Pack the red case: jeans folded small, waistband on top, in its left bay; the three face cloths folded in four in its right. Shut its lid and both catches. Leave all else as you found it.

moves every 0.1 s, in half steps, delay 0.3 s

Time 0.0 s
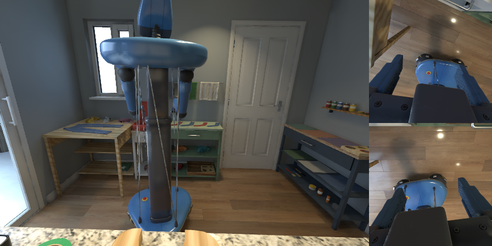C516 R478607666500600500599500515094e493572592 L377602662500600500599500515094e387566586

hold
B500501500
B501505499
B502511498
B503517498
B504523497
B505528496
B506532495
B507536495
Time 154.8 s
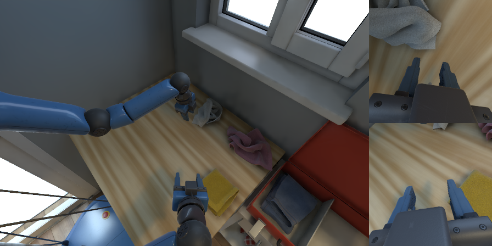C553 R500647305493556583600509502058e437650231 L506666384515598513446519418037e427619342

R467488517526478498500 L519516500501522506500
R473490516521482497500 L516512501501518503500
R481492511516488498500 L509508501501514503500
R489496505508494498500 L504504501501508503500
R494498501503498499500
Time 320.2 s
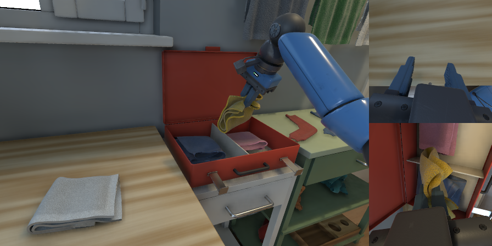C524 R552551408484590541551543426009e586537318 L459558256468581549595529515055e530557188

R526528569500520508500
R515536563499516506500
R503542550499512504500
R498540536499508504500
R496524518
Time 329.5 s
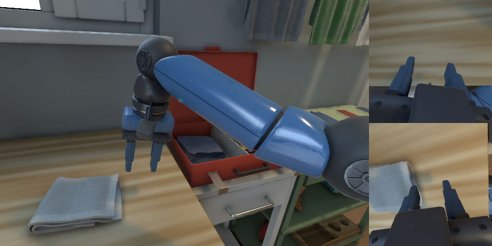C524 R475573342484599499595516527042e549527300 L459558256468581549595529515055e530557188

R493502496
hold
hold
hold
hold
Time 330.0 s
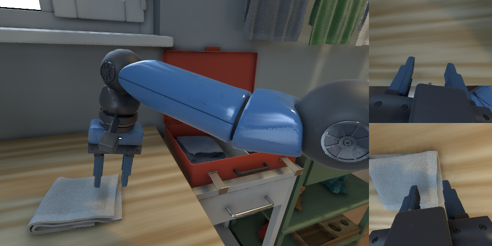C524 R465576337484598494594517530039e544522301 L459558256468581549595529515055e530557188

R500516502499502504500
R499532504498504508500
R499538504498502508500
R498534502
R498522500500500502500
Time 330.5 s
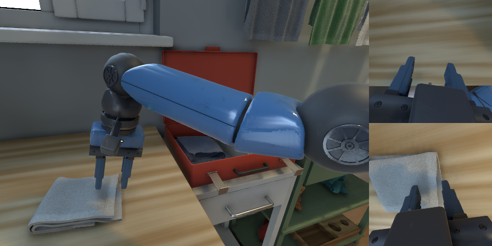C524 R465580338481598494594520529039e545523301 L459558256468581549595529515055e530557188

R498506500500500502490
R498504498499500504490
R495504497498500508490
R494504499495500513493
R492502498494500517490
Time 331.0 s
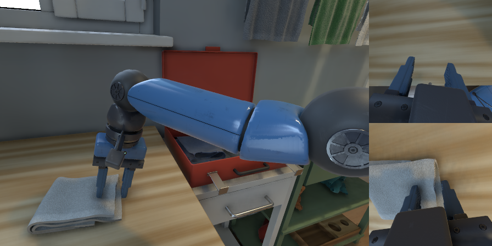C524 R464584338477597493593524528030e546524301 L459558256468581549595529515055e530557188

R495504497493500523493
R493502496492500525494
R495502497495500515500
R495502497497500505493
R497500497500500502493
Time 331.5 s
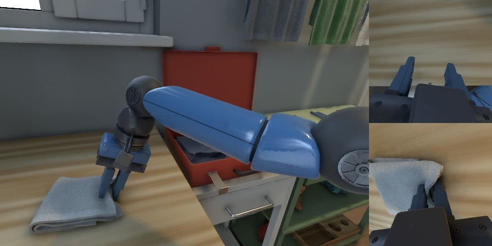C524 R462584337460591488587542527014e553530300 L459558256468581549595529515055e530557188

R498498500500500500500
R500498500
hold
hold
hold
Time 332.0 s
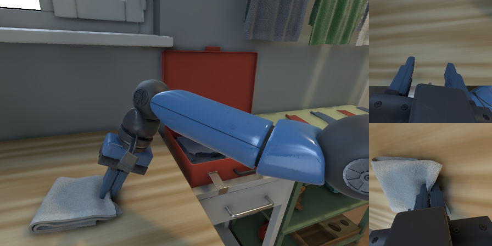C524 R462584337458590487586544526007e553531300 L459558256468581549595529515055e530557188

hold
R496488499
R491474496498500500500
R481462494
R473456492
R468456489
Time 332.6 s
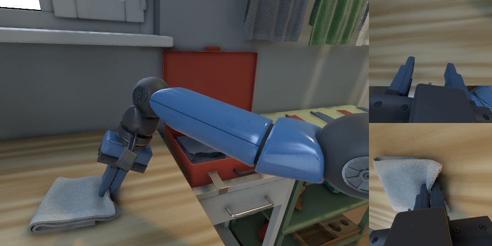C524 R461581337458590487586544526007e552530301 L459558256468581549595529515055e530557188

R462462487502500500500
R456470486503500503500
R454478486503502505500
R460488487503502505500
R467494491
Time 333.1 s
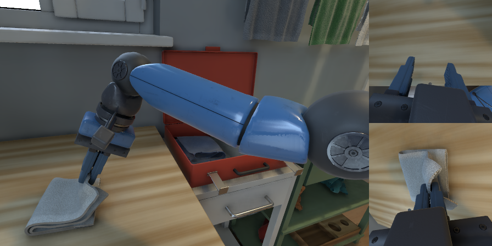C524 R451571334458590488586544526007e545523301 L459558256468581549595529515055e530557188

R482498496
R494498499
hold
hold
hold
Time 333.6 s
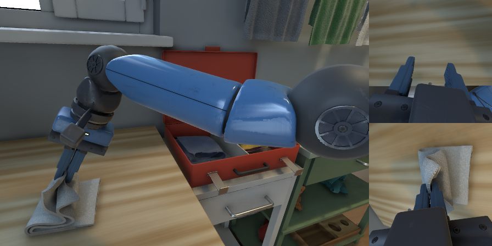C524 R444569332456589489585545526007e540518300 L459558256468581549595529515055e530557188

R481484494507502508500
R462470487511504515500
R454468484510504519500
R454472486510502519500
R452476485511502517500
R454478488511504517500
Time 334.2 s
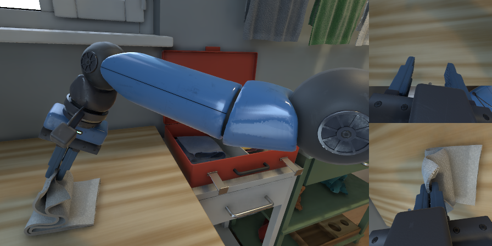C524 R439565330450586495582550527007e540519297 L459558256468581549595529515055e530557188

R469486493
R490494498501500504500
R500498500
hold
hold
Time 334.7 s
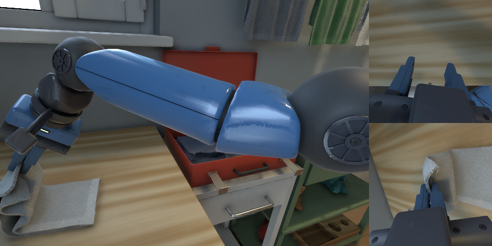C524 R428560328439579502576558529007e537517295 L459558256468581549595529515055e530557188

hold
hold
hold
hold
hold
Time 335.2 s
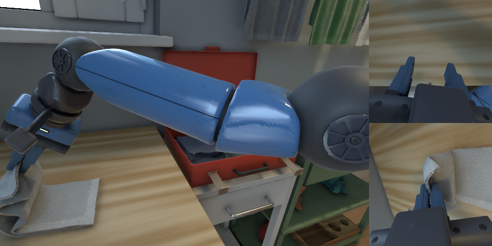C524 R428560328439579502576558530007e537517295 L459558256468581549595529515055e530557188

R515502505497498497500
R535506510491498494500
R550514515486496491500
R556522514484494488500
R556534516484494490500
R550544513485494493500
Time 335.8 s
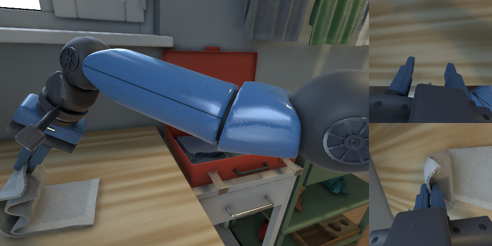C524 R433561329441581498577557528007e540520297 L459558256468581549595529515055e530557188

R544550512489496494500
R540550513493498494500
R531546509495498495500
R521536507497500497500
R510518502
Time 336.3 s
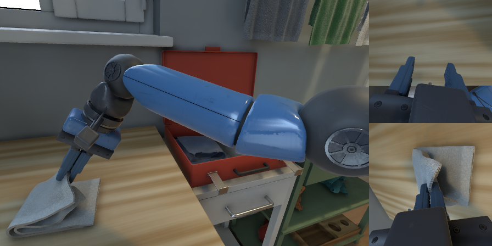C524 R446571332448584485580554525007e546523301 L459558256468581549595529515055e530557188

hold
hold
hold
R504498501501500496511
R506496501502500490523
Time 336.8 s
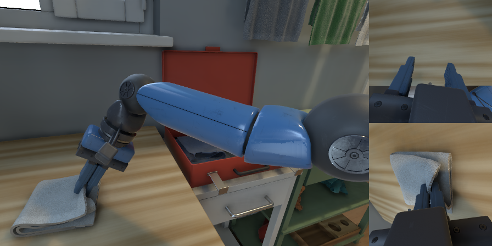C524 R451579334450585482581553524007e548525302 L459558256468581549595529515055e530557188

R508496502503500486500
R508496502505500485532
R508498500509500479500
R508498502510500475518
R508496502510500475500
R504496499509500479500
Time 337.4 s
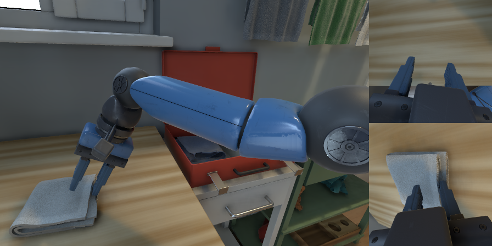C524 R453578334459590485587543525043e544521302 L459558256468581549595529515055e530557188

R495496497505500487500
R491496496502500492500
R493498496
hold
hold
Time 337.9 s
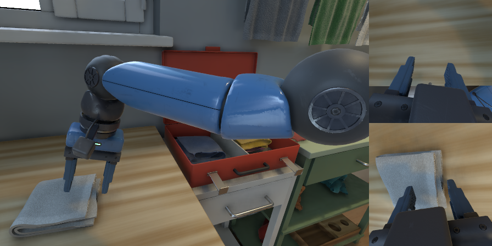C524 R453577334476597491593526528058e538513302 L459558256468581549595529515055e530557188

hold
R500512502502502500500
R498524502502504500500
R496530501
R496528501
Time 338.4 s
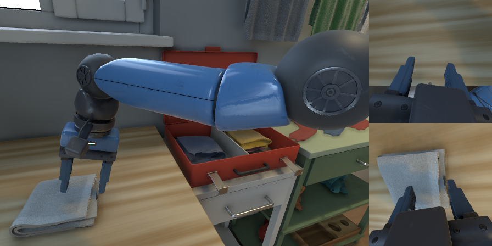C524 R452578334477597492593524527058e536510302 L459558256468581549595529515055e530557188

R500516500502500500500
R500504500502500500490
R497504497499500504490
R495502497497500505490
R490504498496500509500
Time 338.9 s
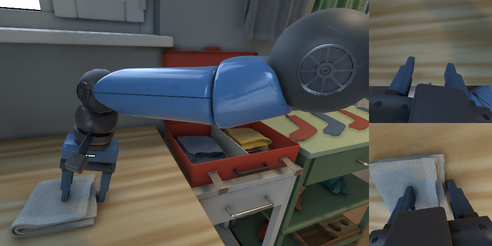C524 R451584334477597494593524527058e534506302 L459558256468581549595529515055e530557188

R488504497497500512490
R490504498497500514490
R491504496494500517490
R490504498493500521490
R490504498493500523490
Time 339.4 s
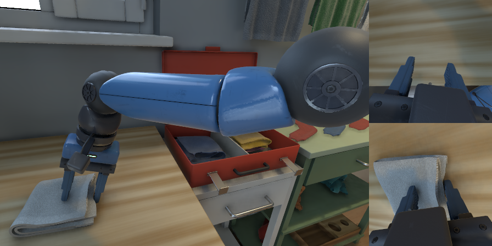C524 R450583334469595491591533526041e537511302 L459558256468581549595529515055e530557188

R490504498496500520490
R491504496497500516490
R493502496
R494500499499500504490
R494498499500500502490
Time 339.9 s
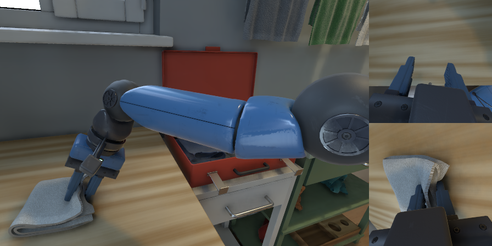C524 R448583333453587487584549524020e544521301 L459558256468581549595529515055e530557188

R496496499500500500493
R496498499500500500493
R498500500500498500494
R500500500500498500494
R500500500500500500494
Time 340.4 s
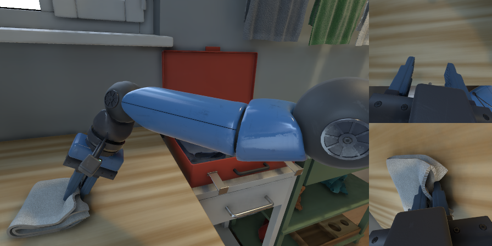C524 R446583333452586487583550523012e543521301 L459558256468581549595529515055e530557188

hold
hold
R494482499502500498500
R489460495506502499500
R485450495510504500500
R483452494513506499500
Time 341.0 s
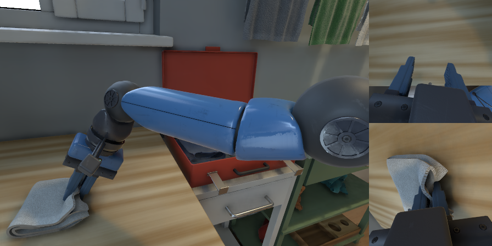C524 R446582333452587486583550523012e543521301 L459558256468581549595529515055e530557188

R481454494515508499500
R481458494516508500500
R488474497511506498500
hold
hold
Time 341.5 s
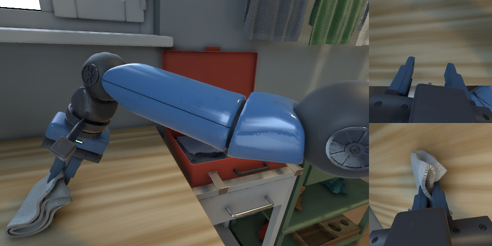C524 R441569331452588500585546524012e541521296 L459558256468581549595529515055e530557188

hold
hold
R500500498502500500500
hold
hold
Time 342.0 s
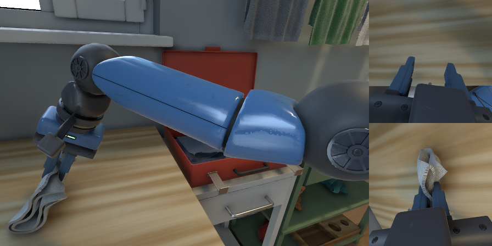C524 R441568331453588502586545524012e541521296 L459558256468581549595529515055e530557188

hold
hold
R502480500505504495500
R502460500510508492500
R502448500513514488500
R507446504516520485500
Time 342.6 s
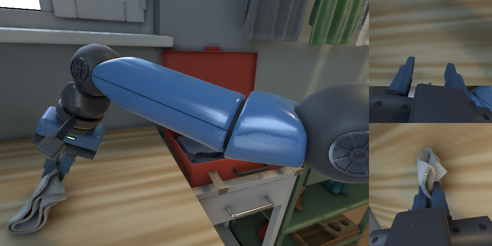C524 R441566331454588505586544524012e540521295 L459558256468581549595529515055e530557188

R524450513511524488500
R546460523504528493500
R575470533501530494500
R591474541501530494500
R599480544501530494500
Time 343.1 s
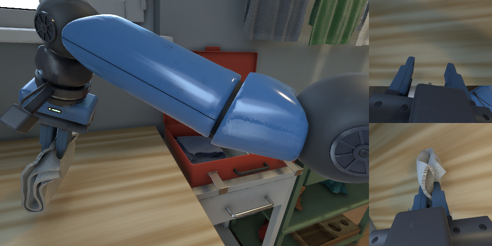C524 R446553333465591521594534511011e538520292 L459559256468581549595529515055e530557188

R601486545499530496500
R593492543498528498500
R583496543500526500500
R578498544499524504500
R578498546499522504500
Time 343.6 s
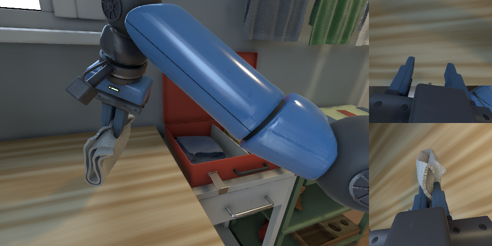C524 R472548345474592529594531486011e550531295 L459558256468581549595529515055e530557188

R576498547499522504500
R575498551499522504500
R574498553499522506500
R572498555499522506500
R572500555499522504500
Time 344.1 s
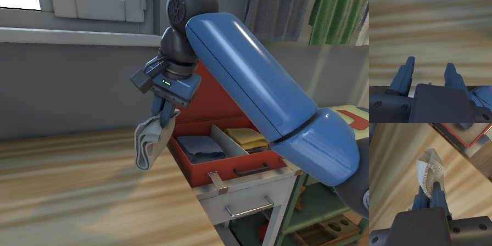C524 R493547357477591534588534467011e560537298 L459558256468581549595529515055e530557188

R571498557501522504500
R571498557501522504500
R571498559499522506500
R569498560499524506500
R567498560501524506500
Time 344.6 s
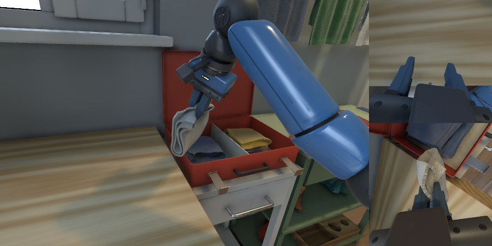C524 R513547372480590538579538451011e570540303 L459558256468581549595529515055e530557188

R565500557501522506500
R567500558499522506500
R566500562499520506500
R566502564498520508500
R563506565498520508500
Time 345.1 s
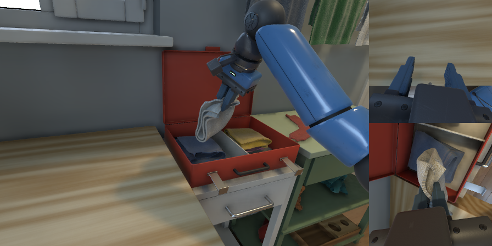C524 R532547389483590540565541436011e577540310 L459558256468581549595529515055e530557188

R563508569498520508500
R560510571498520508500
R559512568498520508500
R553514567500520508500
R548518568500520508500
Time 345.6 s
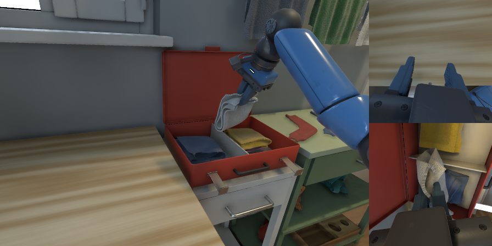C524 R549549407484590541550543425011e585536318 L459558256468581549595529515055e530557188

R543522567498518508500
R535528563499516506500
R523532552499512506500
R514530538499508504500
R508516520
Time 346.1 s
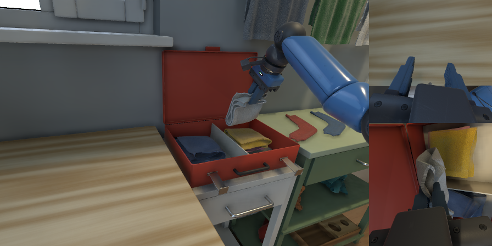C524 R562555425485589542534545417011e590530328 L459558256468581549595529515055e530557188

R501504504
hold
hold
R500500500500504502500
R500500500
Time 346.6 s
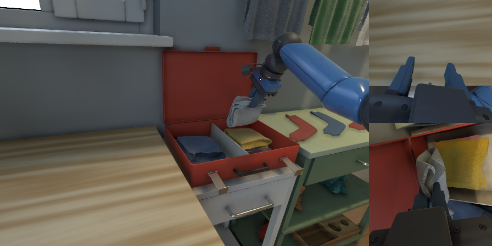C524 R564560431485589543531545416011e591527330 L459558256468581549595529515055e530557188

hold
hold
hold
R498508510
R496520520
R496530520498502500500
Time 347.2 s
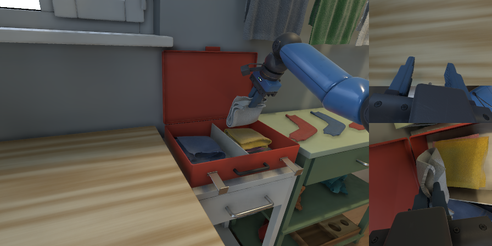C524 R564560431485589543530545416011e591527330 L459558256468581549595529515055e530557188

R498538510496502499500
R505540489494500499500
R510536472492500498500
R515532460490502498500
R518528457489502495500
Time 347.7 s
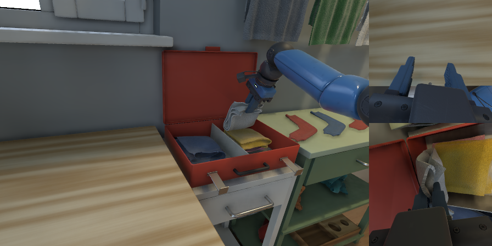C524 R564568433486591540531543415011e590525332 L459558256468581549595529515055e530557188

R517530459489500495500
R514534462489500495500
R511540468487502495500
R507542477487500495500
R503538488490500498500
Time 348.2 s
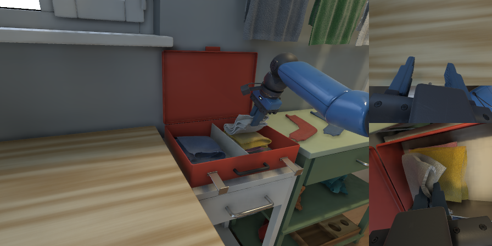C524 R568577422489594532532534411011e592532326 L459558256468581549595529515055e530557188

R500528500496500499500
R500516502
hold
hold
hold
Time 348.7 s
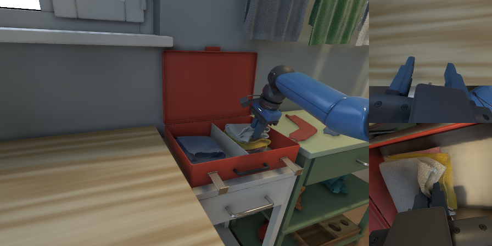C524 R568586420491596526532528409011e592531327 L459558256468581549595529515055e530557188

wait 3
R500510500
R500518502
R500520502
R500518500
R500514500
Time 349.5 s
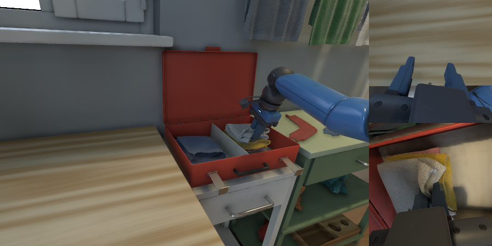C524 R568587420491596526532528409011e592531327 L459558256468581549595529515055e530557188

R500508500500500500510
R500500498500500500509
R502494492498500500522
R505492489496500499500
R505490489494500499525
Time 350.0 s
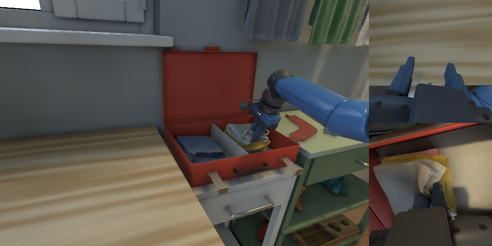C524 R569588419490596527532529410019e592532326 L459558255468581549595529515055e530557187

R505490487493500496500
R505490487493500496518
R505492487493500496500
R505494489492500498510
R505494489492500498500
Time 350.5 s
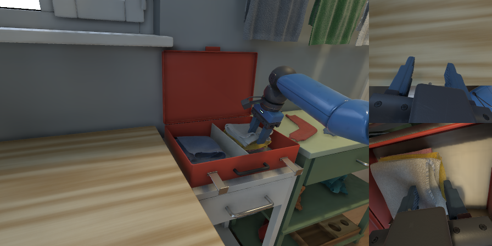C524 R570586416492597522533523408057e592533325 L459558256468581549595529515055e530557188

R505492487495500497500
R504486491
R501478494500498500500
R500466492504492501500
R497458485508486500500
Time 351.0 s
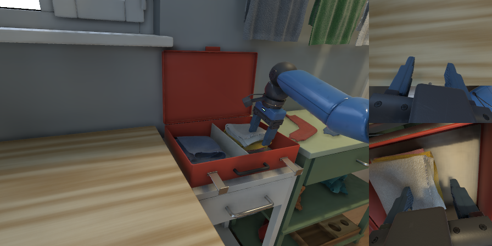C524 R571584413494598517533518407067e592532325 L459558256468581549595529515055e530557188

R493448476514480501500
R490444471518476500497
R488452473517472496500
R489464475514468491500
R489470475512468490500
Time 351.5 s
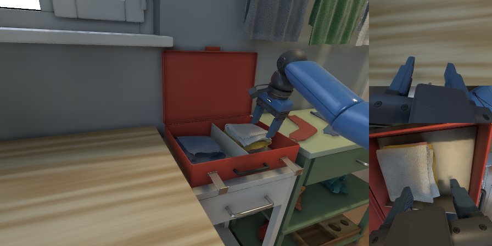C524 R570571408491596526546527415067e593538319 L459558256468581549595529515055e530557188

R487472477513468488495
R487476477513466488500
R486480479513466488500
R486484480513468488500
R485486482513470488500
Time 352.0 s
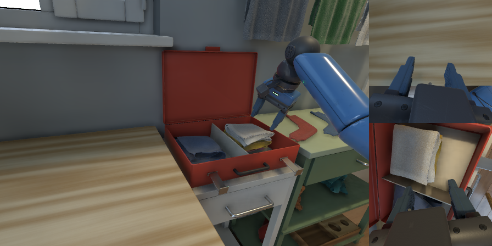C524 R566562401491593536572531438061e592543311 L459558256468581549595529515055e530557188

R487492487510474490500
R490496492506480493500
R495500495503490497500
hold
hold
